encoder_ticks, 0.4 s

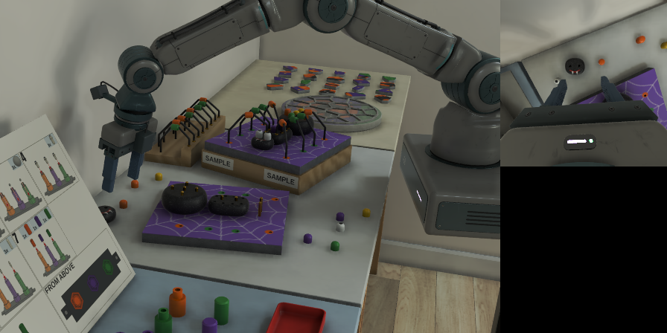R joints -19 60 -2 56 -8 55 49, 747 195 887, 19 -9 -98, -44 -90 0, 66. Torso joints 520. Base. Camera 465 1450 1419, 3 -93 -36, -100 -5 5
1829,2734,2028,2684,1952,2678,2603,66,520,0,0,2048

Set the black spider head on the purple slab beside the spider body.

1820,2845,2005,2524,1949,2713,2645,66,520,0,0,2048
